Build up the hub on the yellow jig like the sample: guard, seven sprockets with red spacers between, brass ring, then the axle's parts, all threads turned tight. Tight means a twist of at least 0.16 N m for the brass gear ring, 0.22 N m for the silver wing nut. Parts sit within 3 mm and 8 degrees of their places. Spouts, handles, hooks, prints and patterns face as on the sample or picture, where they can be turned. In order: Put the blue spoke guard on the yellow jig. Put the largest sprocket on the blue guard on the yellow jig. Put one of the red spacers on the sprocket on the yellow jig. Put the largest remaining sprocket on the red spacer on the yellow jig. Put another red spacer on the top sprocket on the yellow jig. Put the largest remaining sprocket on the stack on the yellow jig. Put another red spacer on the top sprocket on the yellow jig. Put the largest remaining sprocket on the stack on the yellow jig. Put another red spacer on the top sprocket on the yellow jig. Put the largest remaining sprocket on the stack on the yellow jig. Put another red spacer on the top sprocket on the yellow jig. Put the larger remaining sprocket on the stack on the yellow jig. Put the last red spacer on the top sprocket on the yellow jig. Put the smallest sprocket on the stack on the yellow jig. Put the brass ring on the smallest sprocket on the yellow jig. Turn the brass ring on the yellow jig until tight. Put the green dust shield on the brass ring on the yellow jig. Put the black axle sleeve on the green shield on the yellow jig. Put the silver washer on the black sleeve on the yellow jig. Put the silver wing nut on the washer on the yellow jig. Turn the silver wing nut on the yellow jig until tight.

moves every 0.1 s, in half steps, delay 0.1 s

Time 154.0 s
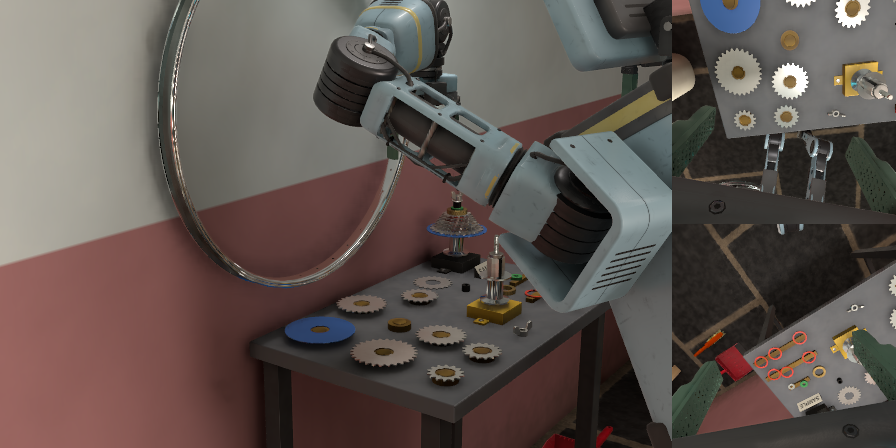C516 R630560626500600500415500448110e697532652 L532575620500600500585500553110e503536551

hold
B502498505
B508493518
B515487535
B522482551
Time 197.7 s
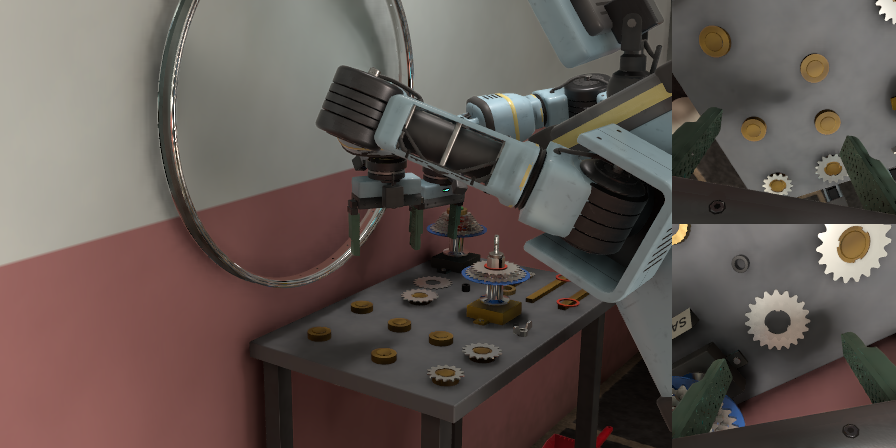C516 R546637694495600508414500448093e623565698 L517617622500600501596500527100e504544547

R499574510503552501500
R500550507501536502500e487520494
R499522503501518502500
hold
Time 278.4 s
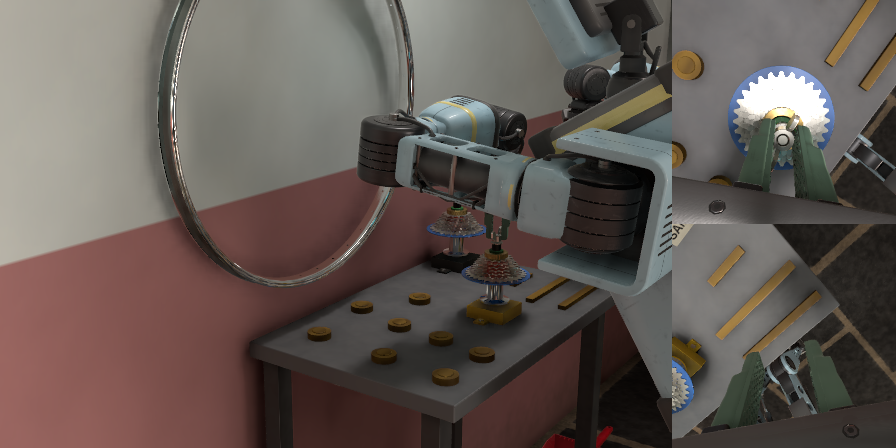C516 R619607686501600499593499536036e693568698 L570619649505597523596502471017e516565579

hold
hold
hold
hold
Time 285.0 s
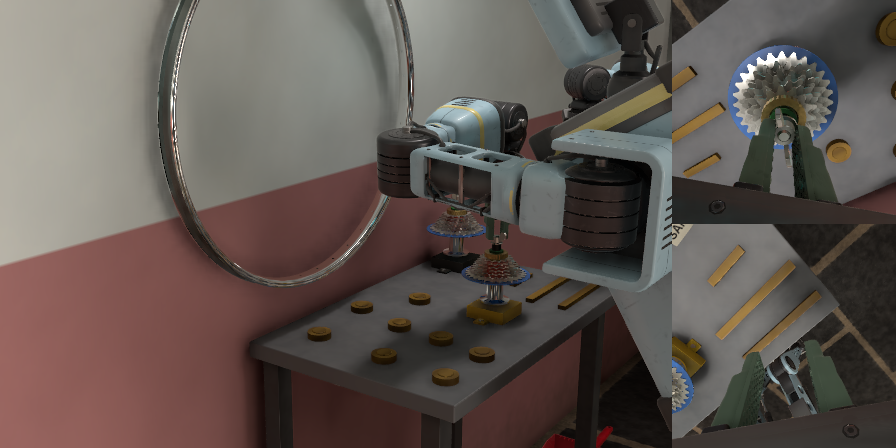C516 R619607686501600499593499536036e693567698 L569620648500600501400500494016e523571586

L497506499498580501500
L497506499498580501500
L497506499498580501500
L497506499498580501500
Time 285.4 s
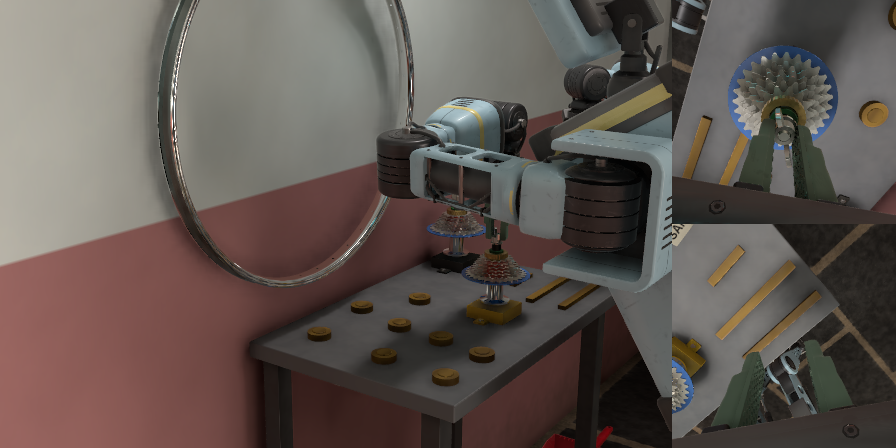C516 R619607686501600499593499536036e693567698 L569620648500600501417499556016e523571586

L497506499498580501500
L497506499498580501500
L497506499498580501500
L497506499498580501500
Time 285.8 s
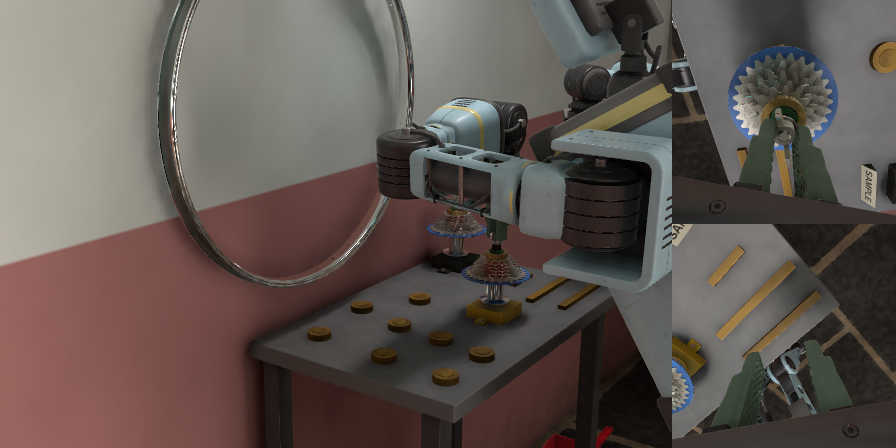C516 R619607686501600499593499536036e693567698 L569620648500600501456499590016e523571586

L497504499497580499500
L497504499497580499500
L497504499498580501500
L497504499498580501500
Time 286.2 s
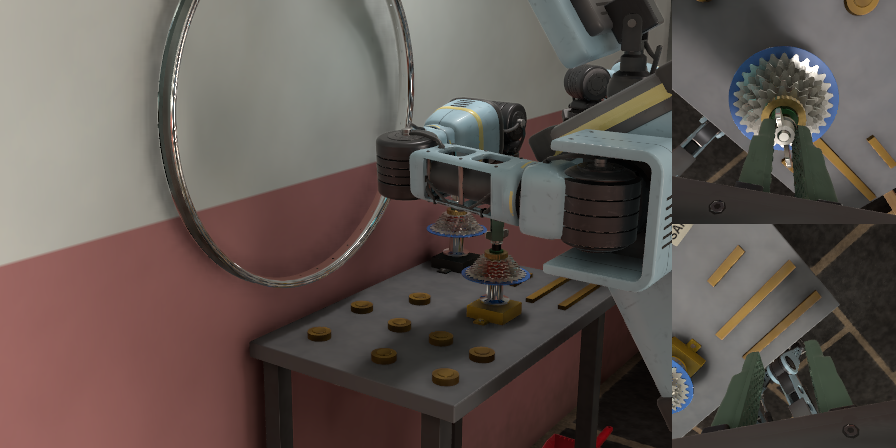C516 R619607686501600499593499536036e693567698 L569620648500600500520500598016e523572586

L497504499498580501500
L496504498498580501500
L496504498498580501500
L496504498498582501500
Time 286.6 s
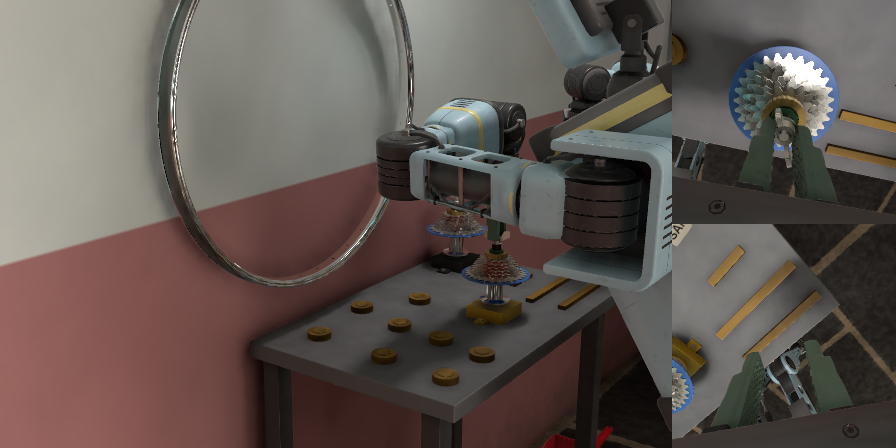C516 R619607686501600499593499536036e693567698 L569620648501600500571499571016e523572586

L496504498498580501500
L496504498498580501500
L496504498498580501500
L500500500500482500500
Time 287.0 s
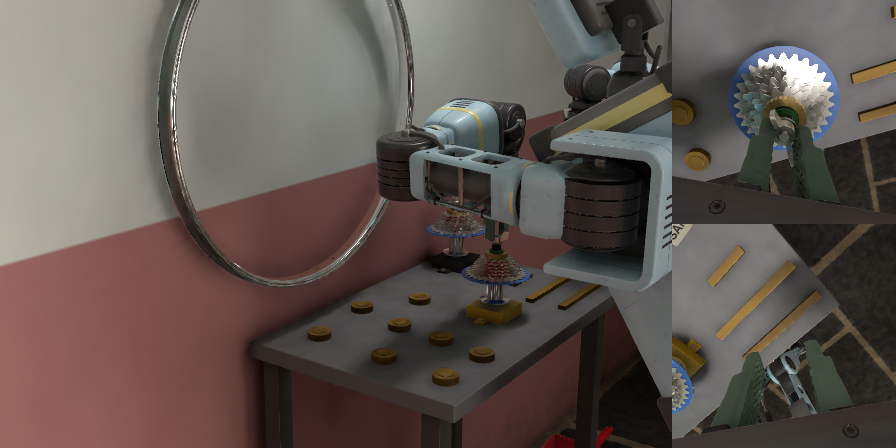C516 R619607686501600499593499536036e693567698 L569620648501600500596499529017e523572586

hold
hold
hold
L498500501500498500500
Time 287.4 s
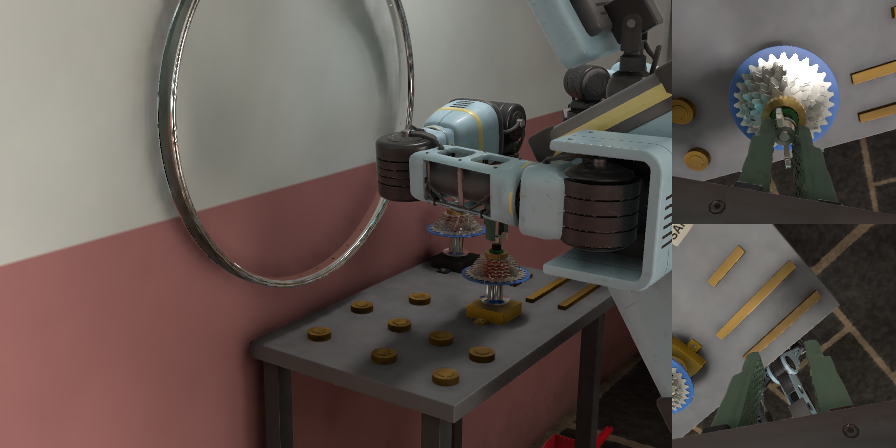C516 R619607686501600499593499536036e693567698 L569620648501600500593499536016e523572586

L498500501500502500500
L500500500500510500500
L500500500500520500500
L500500500500524500500
L499500498500522500500
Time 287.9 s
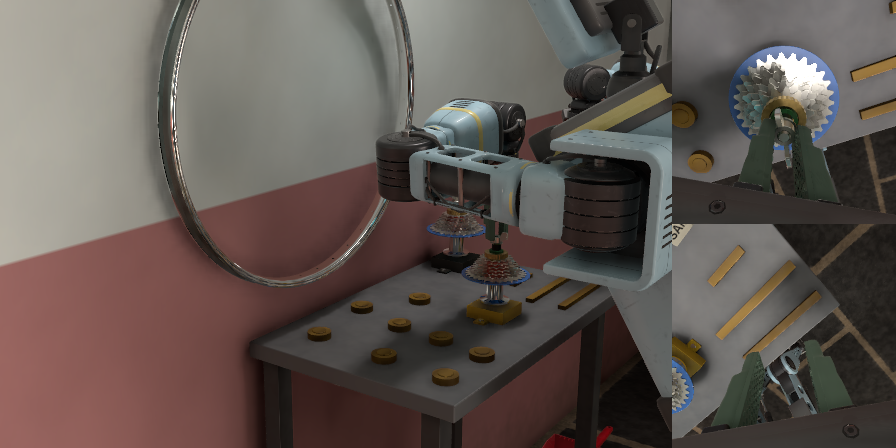C516 R619607686501600499593499536036e693567698 L569620648501600500595499530016e523572586

L499500498500514500500
hold
hold
L500500500500504500524
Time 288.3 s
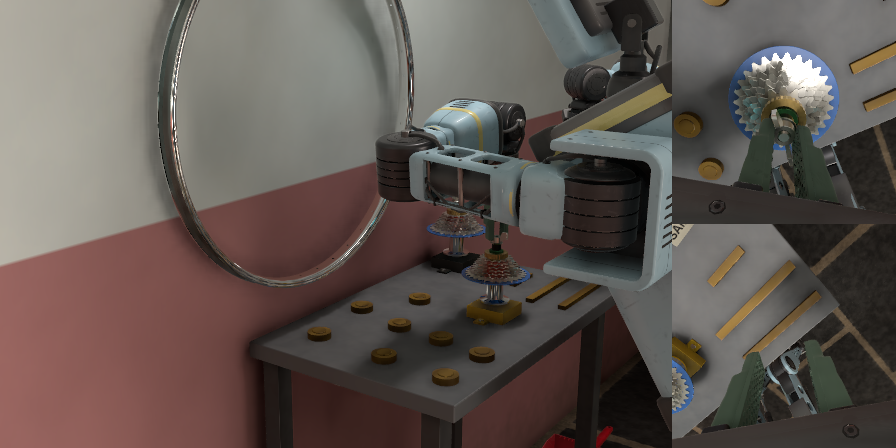C516 R619607686501600499593499536036e693567698 L569620648501600500598499521016e523572586

hold
hold
hold
L499494498
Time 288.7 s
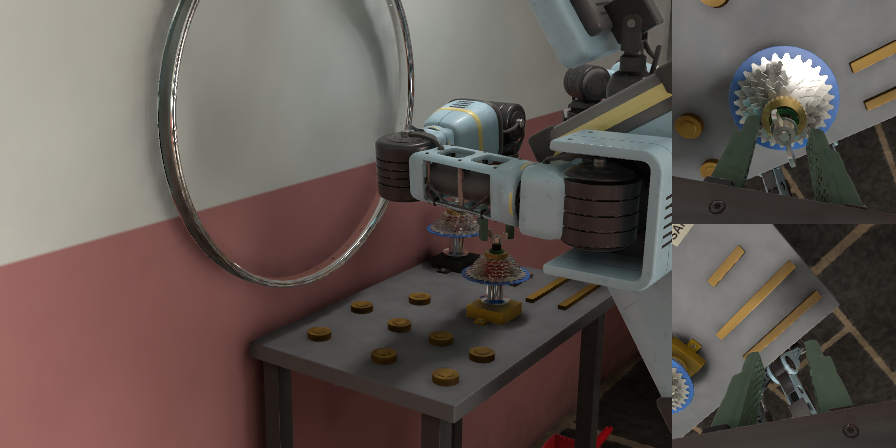C516 R619607686501600499593499536036e693567698 L569620648501600500598499520040e523572586

L497478495
L492464484
L481460455
L468466428498500501500
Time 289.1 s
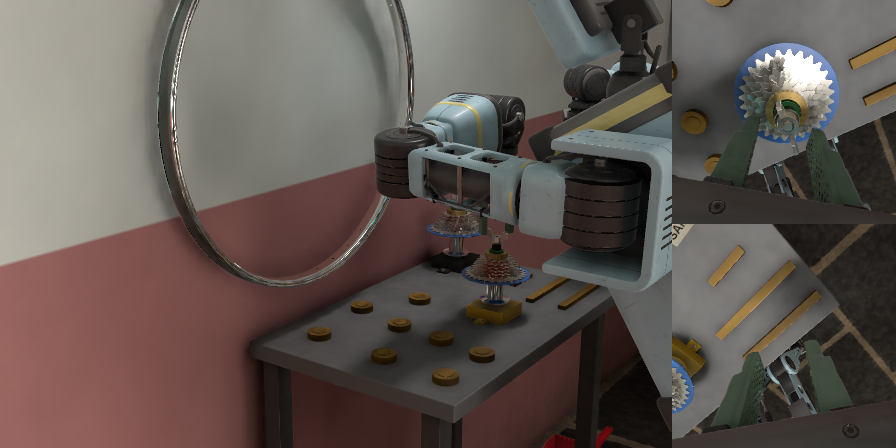C516 R619607686501600499593499536036e693567698 L569616647501600500598499519040e522570585

L458478408
L456488400
L454492397
L454492397e445480402
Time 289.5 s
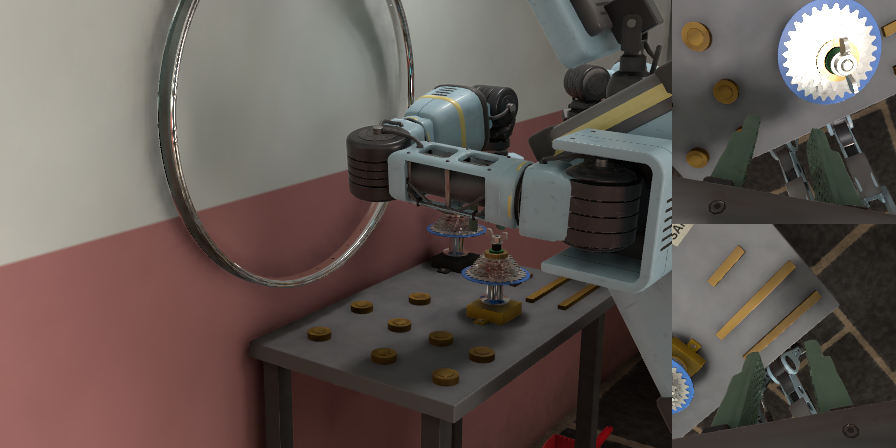C516 R619607686501600499593500536036e693567698 L559610626500600500598500519040e507569567

L454494397e454468397
L457492399e460482395
L458492404e469496399
L461494413498500501500
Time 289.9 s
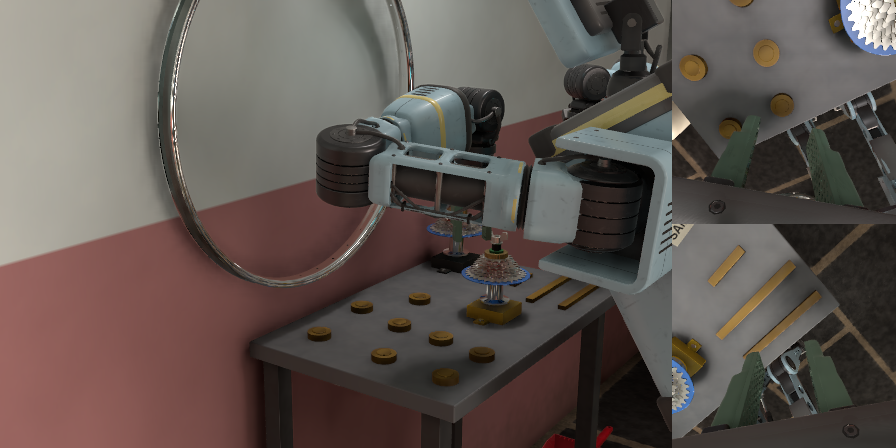C516 R619607686501600499593500536036e693567698 L551609607500600501598500519040e500565550

L471496436
L481498460
L494498483
L500500496
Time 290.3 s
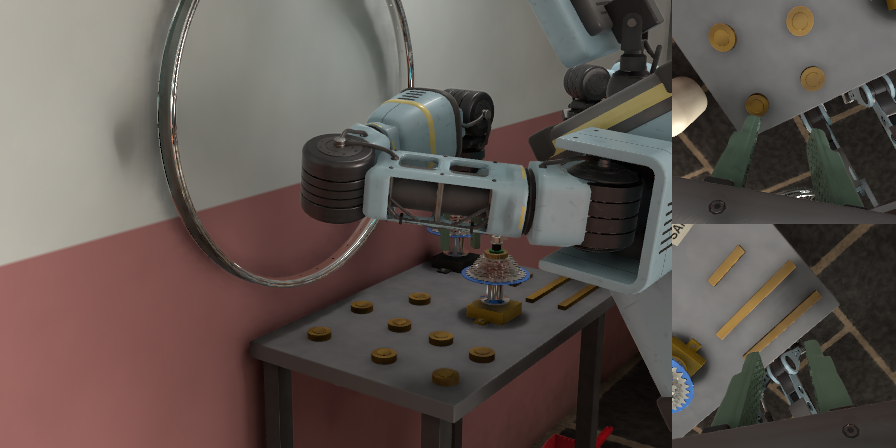C516 R619607686501600499593499536036e693567698 L544608592500600500598500519040e496565533

hold
hold
hold
hold
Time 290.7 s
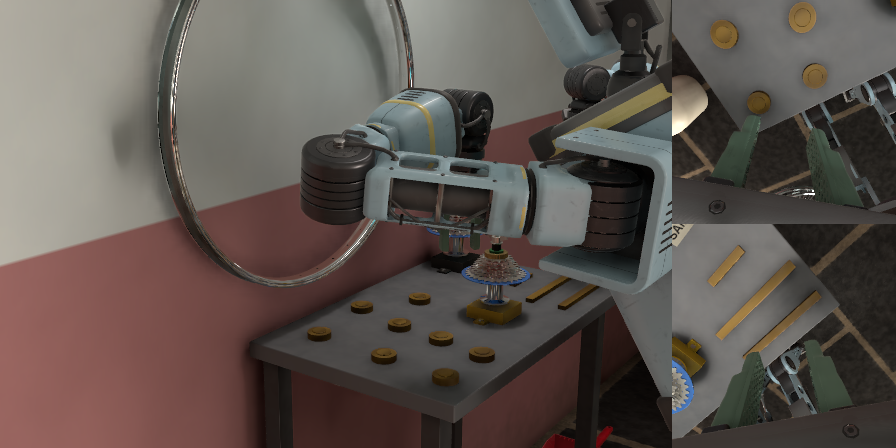C516 R619607686501600499593499536036e693567698 L544608592500600500598500519040e496565533

hold
hold
hold
hold
